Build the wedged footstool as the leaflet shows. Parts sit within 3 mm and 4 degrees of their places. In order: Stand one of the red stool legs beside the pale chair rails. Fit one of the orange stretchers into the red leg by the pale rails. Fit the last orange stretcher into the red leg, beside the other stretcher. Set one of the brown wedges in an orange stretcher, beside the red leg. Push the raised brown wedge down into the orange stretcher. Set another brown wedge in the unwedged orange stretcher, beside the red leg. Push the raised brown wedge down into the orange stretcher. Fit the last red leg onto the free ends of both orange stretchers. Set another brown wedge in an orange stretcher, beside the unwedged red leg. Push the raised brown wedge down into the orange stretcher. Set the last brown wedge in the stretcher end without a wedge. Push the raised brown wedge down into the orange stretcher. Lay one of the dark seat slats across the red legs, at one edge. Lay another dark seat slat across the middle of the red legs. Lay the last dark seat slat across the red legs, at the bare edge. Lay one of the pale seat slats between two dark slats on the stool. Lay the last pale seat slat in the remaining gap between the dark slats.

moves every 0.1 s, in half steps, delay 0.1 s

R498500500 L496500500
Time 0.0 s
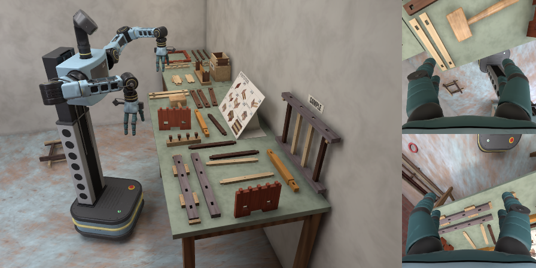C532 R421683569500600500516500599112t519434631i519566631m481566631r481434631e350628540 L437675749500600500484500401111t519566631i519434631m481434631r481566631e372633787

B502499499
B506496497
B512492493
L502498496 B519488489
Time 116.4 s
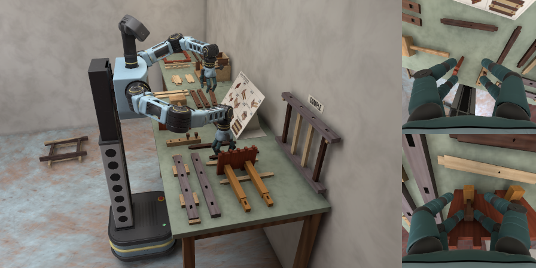C532 R528723568504599487595500531052t518466631i519534631m481514629r481485630e477648520 L510677664494599511545512411042t519529631i519471631m481471631r481529631e464628717

R496502500
R496500500t500505500i500495500
R498496502t500505500i500495500
R498484502502500500500t500501500i500499500m500506500r500494500
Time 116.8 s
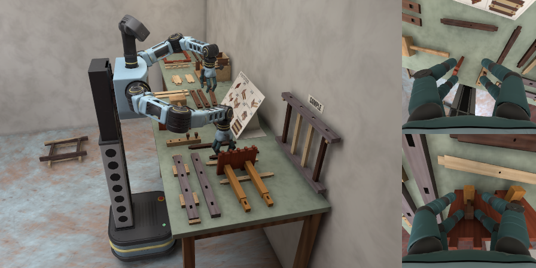C532 R528723568504599487595500531041t518472631i519529631m481517631r481483631e476648520 L510677664494599511545512411042t519529631i519471631m481471631r481529631e464628717

R498472500506500502500t500503500i500496500m500508500r500492500
R498464500508502501500i500497500
R498464500508502503500
R498472500m500501500
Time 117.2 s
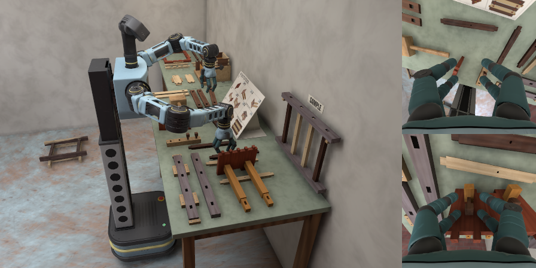C532 R528719568503600491595500530035t518474631i519525631m481525631r481475631e475647519 L510677664494599511545512411042t519529631i519471631m481471631r481529631e464628717

hold
hold
hold
hold
Rm500492500r500508500
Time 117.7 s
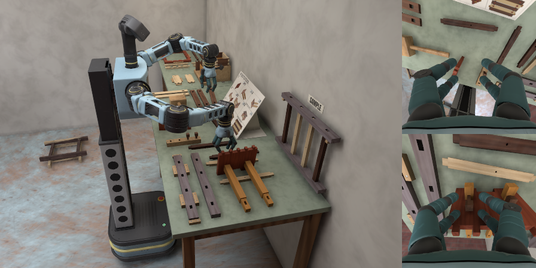C532 R528717568502600492595501530034t518475631i519525631m481525631r481475631e475647519 L510677664494599511545512411042t519529631i519471631m481471631r481529631e464628717

Rm500492501r500507502
Rm500491501r500507502
Rm500490500r500509501
Rm500490499r500511499
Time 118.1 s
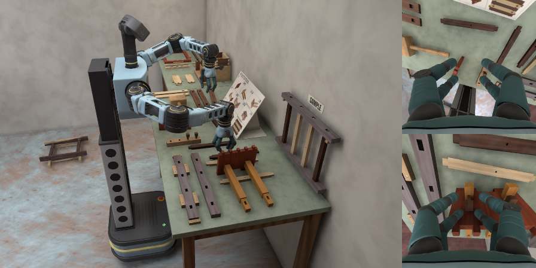C532 R528717568502600492595501530034t518475631i519525631m481515632r481483632e475647519 L510677664494599511545512411042t519529631i519471631m481471631r481529631e464628717

hold
hold
hold
hold
R498508502
